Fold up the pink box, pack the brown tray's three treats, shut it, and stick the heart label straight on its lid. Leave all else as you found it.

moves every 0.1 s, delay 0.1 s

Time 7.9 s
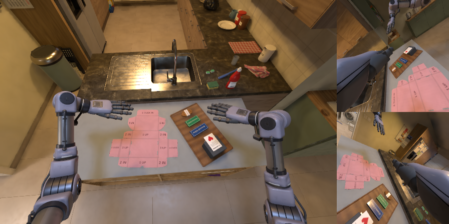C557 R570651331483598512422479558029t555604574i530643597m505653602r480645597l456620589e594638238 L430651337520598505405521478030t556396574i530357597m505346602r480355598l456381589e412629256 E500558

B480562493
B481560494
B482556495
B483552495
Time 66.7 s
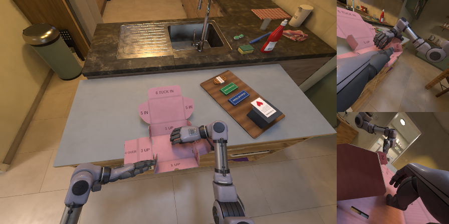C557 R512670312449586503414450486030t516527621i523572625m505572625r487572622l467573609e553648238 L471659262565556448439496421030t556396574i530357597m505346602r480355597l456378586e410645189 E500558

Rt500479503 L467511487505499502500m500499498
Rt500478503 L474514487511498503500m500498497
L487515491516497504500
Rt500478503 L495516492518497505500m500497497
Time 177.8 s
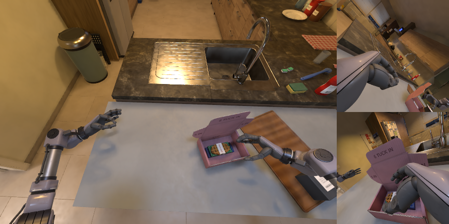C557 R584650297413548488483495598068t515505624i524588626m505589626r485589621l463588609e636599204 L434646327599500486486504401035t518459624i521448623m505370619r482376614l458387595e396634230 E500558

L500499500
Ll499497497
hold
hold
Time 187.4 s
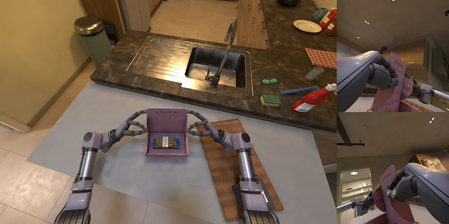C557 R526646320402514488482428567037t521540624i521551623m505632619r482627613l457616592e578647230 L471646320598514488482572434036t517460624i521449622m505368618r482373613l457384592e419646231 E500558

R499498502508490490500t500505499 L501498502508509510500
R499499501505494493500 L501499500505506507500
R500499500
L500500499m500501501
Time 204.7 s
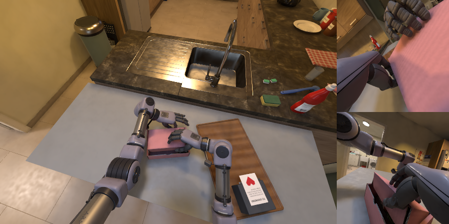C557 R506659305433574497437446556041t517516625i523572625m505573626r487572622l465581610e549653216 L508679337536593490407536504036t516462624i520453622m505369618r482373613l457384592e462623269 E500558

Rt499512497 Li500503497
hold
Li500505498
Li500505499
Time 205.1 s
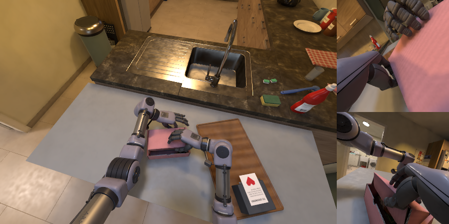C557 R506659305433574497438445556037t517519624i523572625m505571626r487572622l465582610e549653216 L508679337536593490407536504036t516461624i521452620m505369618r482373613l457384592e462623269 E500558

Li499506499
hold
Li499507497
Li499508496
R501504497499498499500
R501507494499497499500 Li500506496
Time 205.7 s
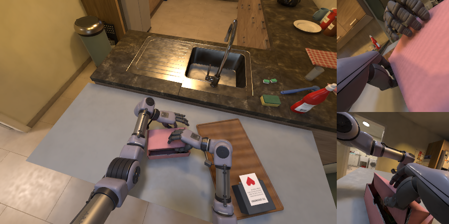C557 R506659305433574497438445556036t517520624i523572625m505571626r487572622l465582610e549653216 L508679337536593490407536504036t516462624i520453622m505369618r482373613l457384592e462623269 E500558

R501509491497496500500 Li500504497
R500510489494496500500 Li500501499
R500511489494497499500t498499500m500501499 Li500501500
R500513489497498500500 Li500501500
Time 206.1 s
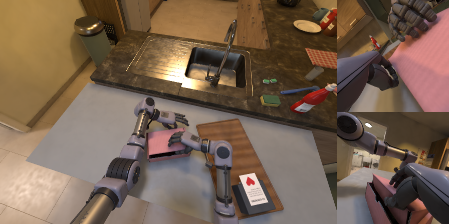C557 R507662302433574492435447555037t517520624i523572625m505571626r487572622l465582610e551653215 L508679337536593491407536504036t516462624i521452621m505369618r482373613l457384592e462623269 E500558

R500515490502498500500t498501501m500501499r500499500
R500518491506498500500t498502501m500499499r501494499 Li500502499
R498522491511499501500m500494499r501489498
R497523491514501501500t496491502m500490499r501486497
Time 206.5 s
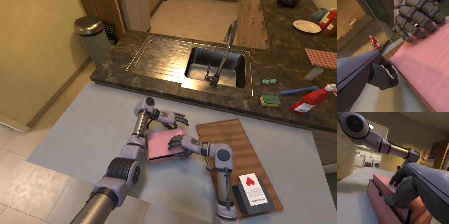C557 R507665299433574494434444551033t519526624i523572625m505576625r486578623l465582610e552654212 L508679337536593491407536504036t516461624i521451622m505369618r482373613l457384592e462623268 E500558

R496522492510501500500
hold
hold
Rt493480502
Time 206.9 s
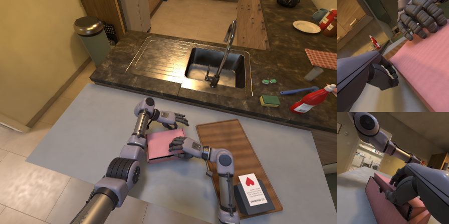C557 R508667299432573505435436542024t522535622i523572625m505576626r487574622l465582610e554654208 L508679337536593491407536504036t516461624i521450622m505369618r482373613l457384592e462623268 E500558

Rt492471502i500498500
Rt493466503i500497501
R495511494t492465503i500497501
R496504494497500499500
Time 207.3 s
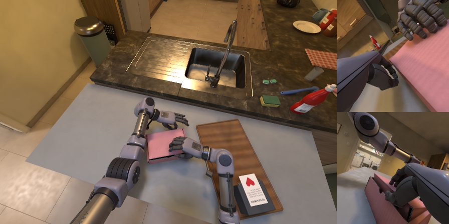C557 R508667299431572506436436542024t522533621i523571625m505574626r487572621l465582610e554654207 L508679337536593491407536504036t516461624i521450622m505369618r482373613l457384592e462623268 E500558

R497502495494500498500t493466502i500500499
R499502498490499497500
R502501500487499497500
R503500500487499496500t497494501i500502500
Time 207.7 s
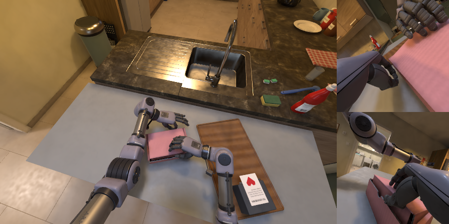C557 R507664298433574502435439546029t520524624i522569625m505568625r487566620l465582610e552654209 L508679337536593491407536504036t516461624i521450622m505369618r482373613l457384592e462623268 E500558

R504500500487499496500t497496500
R503499501488499496500t498499500
R502499501492499497500t499500500
Rt500503500
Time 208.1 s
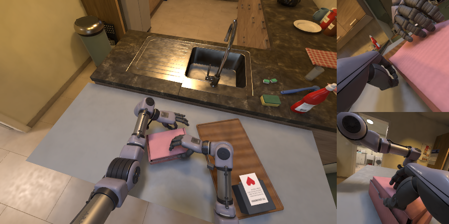C557 R508663298437576487431452555037t517517625i523571625m505567624r487567620l465582610e551653215 L508679337536593491407536504036t516461624i521450622m505369618r482373613l457384592e462623269 E500558

hold
Rt500504499
Rt499495500r500499500
Rt497479500r500500501
Rt497475499r500500501
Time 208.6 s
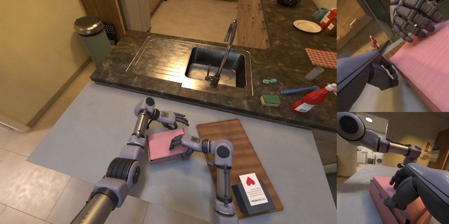C557 R508663298438577483430456557035t517518625i523571625m505567624r487566620l465582610e551653216 L508679337536593491407536504036t516461624i521450622m505369618r482373613l457384592e462623269 E500558

Rr500500499
R499501500t499491498r500500499
Rt499498500
hold
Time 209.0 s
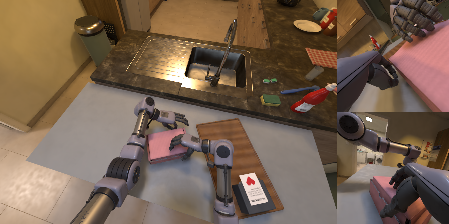C557 R508663298438577483430456557061t514493624i523571625m505567624r487567620l465582610e550653216 L508679337536593491407536504036t516461624i521450622m505369618r482373613l457384592e462623269 E500558

hold
Rt500501500
hold
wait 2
R500504500
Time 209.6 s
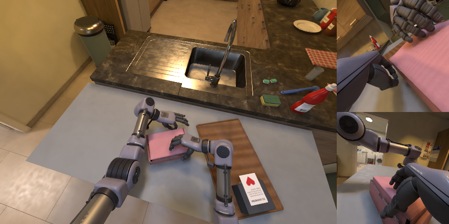C557 R508663299438577483430456557060t513494624i523571625m505567624r487567620l465582610e550653216 L508679337536593491407536504036t516461624i521450622m505369618r482373613l457384592e462623269 E500558

R500507500
R500509499
R500509499500499500500
R500508499
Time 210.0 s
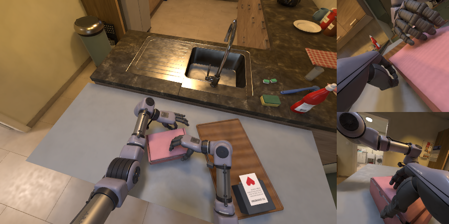C557 R508666298438577483430456556060t513494624i523571625m505567624r487567620l465582610e551653216 L508679337536593491407536504036t516461624i521450622m505369618r482373613l457384592e462623269 E500558

R500508499
hold
hold
hold
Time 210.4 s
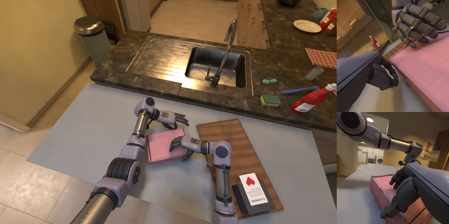C557 R508668298438577483430456556060t513494624i523571625m505567624r487567619l465582610e551653215 L508679337536593491407536504036t516461624i521450622m505369618r482373613l457384592e462623269 E500558

R502486497t502512500i502517500m500517501r498518502l499506500 L494489509t499516500i501484503m500553509r505554509l508538517
R505470495499499500500t502509500i502520500m500524501r497530501l499505500 L488477517l509543517
R507462498500498500500t501502500i502519500m500520501r498522501l499506499 L480465515i502483503
R510464502502497499500t500493500i501513500m500517500r499514500l498509497 L474457505500500499500m500519497r501512499l503514501
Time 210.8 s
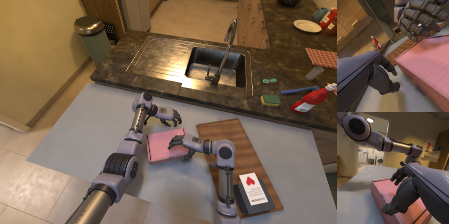C557 R510659297438577482429456555069t515503624i524588625m505586626r485590622l463588609e552653216 L504672341536593491407536504032t516474624i522436625m505417628r487422623l465421609e461620272 E500558

R513477514505493498500t500490500m500514500r499509500l498510496 L472458492500500496500i500496500
R516488528508488497500t500490499i501510499m500513499r499510500l498508497 L470460486500500492500
R517496537509486496500t500493499i501508499m500508500r499508500l498507496 L472466480499500487500
R517500539510486496500m500504500 L474472474499501482500
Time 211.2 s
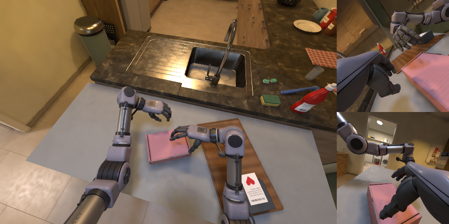C557 R516650305444581481421454541096t515490624i526603625m505604625r484603622l461597606e560651228 L492654338543590492410544504031t515476624i523430625m505430625r487429622l467429609e453626268 E500558

R516503536510486496500 L476479471499501481500
R516503535510486495500 L479482472499501482500
R516502536510487495500 L488489483499501488500
R517502538510487495500 L496496493
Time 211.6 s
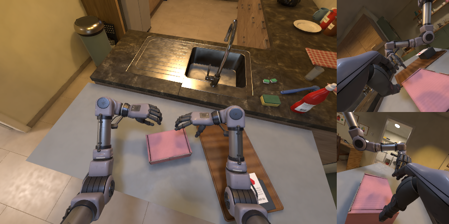C557 R524652322453586483412455516096t515488623i526606624m505606626r484606622l461598605e564642249 L483644326564576491424564505031t515477624i523430625m505430625r487429622l467429609e438636257 E500558

R517503537510487495500
R516503534510487496500
R509502520506492497500
R503500507
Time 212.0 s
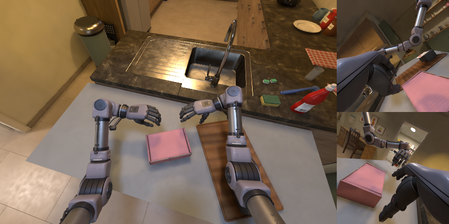C557 R531653337461591487409459493096t515488623i526606624m505606626r484606622l461598605e564627267 L483644326566575491425566505031t515477624i523430625m505430625r487429622l467429609e436637256 E500558

hold
R500501499500500500500
hold
hold
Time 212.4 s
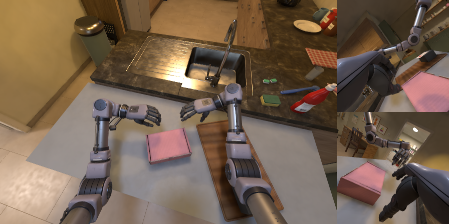C557 R531653337461591487409460492096t515488623i526606624m505606626r484606622l461598605e563624270 L483644326566575490425566505031t515477624i523430625m505430625r487429622l467429609e436637256 E500558

B500500499
B500498493
B500494483
R501500500 B500489470
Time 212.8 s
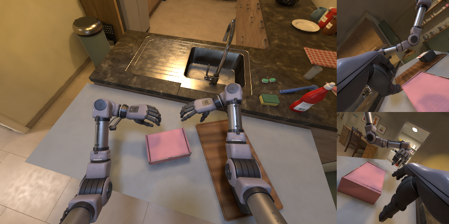C557 R531653337461591487409460492096t515488623i526606624m505606626r484606622l461598605e563624270 L483644326566575490425566505031t515477624i523430625m505430625r487429622l467429609e435637255 E500558

L502500500 B500484458
B500481448
B500477439
B500475431
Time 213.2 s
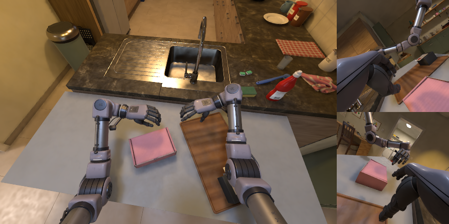C557 R531653337461591487409460492096t515488623i526606624m505606626r484606622l461598605e563625270 L483644326566575490425566505031t515477624i523430625m505430625r487429622l467429609e436637256 E500558

B499473427
B499472424
B499473425
B499473425
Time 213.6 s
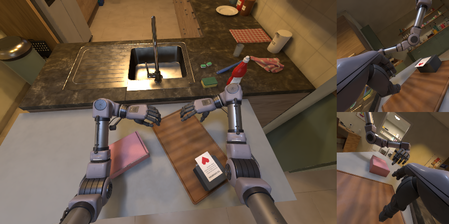C557 R531653337461591487409460492096t515488623i526606624m505606626r484606622l461598605e559625271 L483644326566575490425566505031t515477624i523430625m505430625r487429622l467429609e433637254 E500558

B499474430
B499476436
B499479443
B500484454
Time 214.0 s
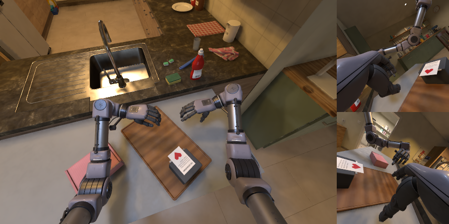C557 R531653337461591487409460492096t515488623i526606624m505606626r484606622l461598605e560625271 L483644326566575490425566505031t515477624i523430625m505430625r487429622l467429609e433637254 E500558

B500487464
B500491476
B500496489
hold
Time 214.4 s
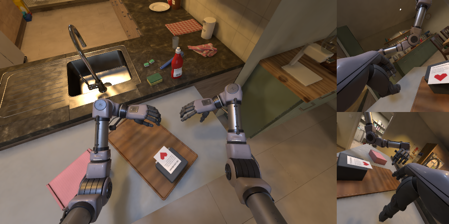C557 R531653337461591487409460492096t515488623i526606624m505606626r484606622l461598605e563625270 L483644326566575490425566505031t515477624i523430625m505430625r487429622l467429609e436637256 E500558

hold
hold
hold
hold
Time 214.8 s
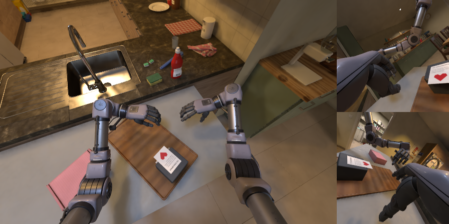C557 R531653337461591487409460492096t515488623i526606624m505606626r484606622l461598605e563625270 L483644326566575490425566505031t515477624i523430625m505430625r487429622l467429609e436637256 E500558

hold
L495512492500500495500
L491523484500500490500
L489529479500500488500
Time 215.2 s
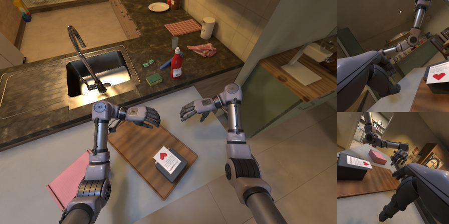C557 R531653338462591487409460492096t515488623i526606624m505606626r484606622l461598605e563625269 L482647323569571490429570505031t515477624i523430625m505430625r487429622l467429609e435638254 E500558

L490527480500500488500
L490527482500500488500
L490528481500500488500
L490529480500500489500
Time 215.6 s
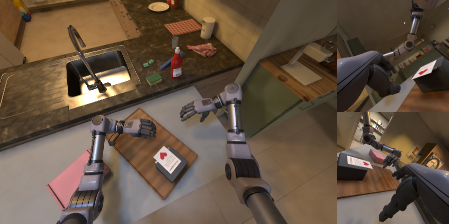C557 R531653337461591487409460492096t515488623i526606624m505606626r484606622l461598605e563625270 L478658315581557491443582505031t515477624i523430625m505430625r487429622l467429609e429642245 E500558

L491526482500501490500
L494516489500501493500
L498504498500500498500
L500500501
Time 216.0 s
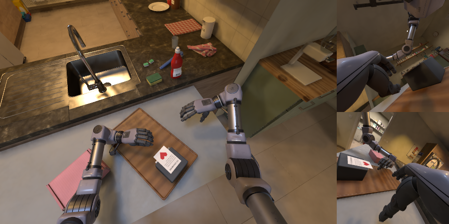C557 R531653337461591487409460492096t515488623i526606624m505606626r484606622l461598605e563625270 L475667309588547490454588506031t515477624i523430625m505430625r487429622l467429609e426644242 E500558

hold
L502500499
L509500493
L516500486
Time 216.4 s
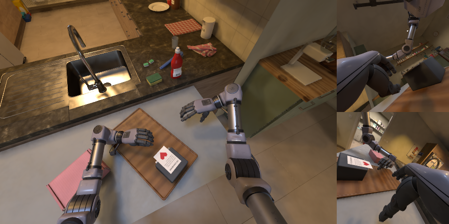C557 R531653337461591487409460492096t515488623i526606624m505606626r484606622l461598605e563625270 L475667309588547491453588505031t515477624i523430625m505430625r487429622l467429609e426644242 E500558

L518500483
L518500484
L515500487
L512500489
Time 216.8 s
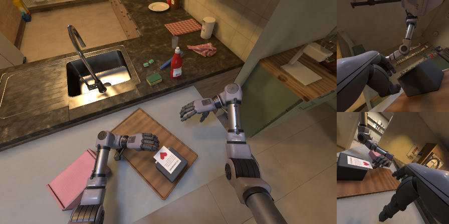C557 R531653337461591487409460492096t515488623i526606624m505606626r484606622l461598605e563625270 L483667302588547490453588505031t515477624i523430625m505430625r487429622l467429609e430648234 E500558

L511500490
L510500491
L507500494
hold
